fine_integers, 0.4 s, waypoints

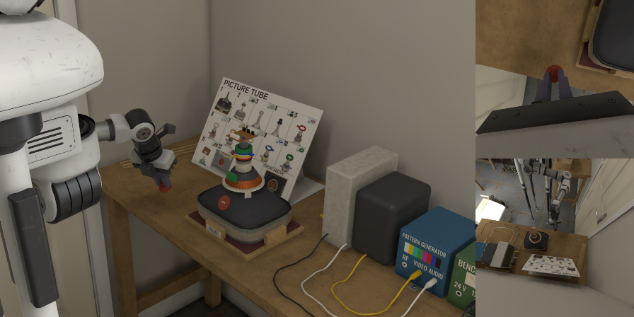R 662 338 874, 37 17 -91, 42 -91 0, 14. Base. Camera -108 -844 1635, 59 67 -44, 75 -66 0
66191,33752,87412,-29193,-6363,-6260,1415,0,0,0

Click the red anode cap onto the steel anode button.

66938,18655,89527,-28627,-1552,-11821,0,-14,1,1
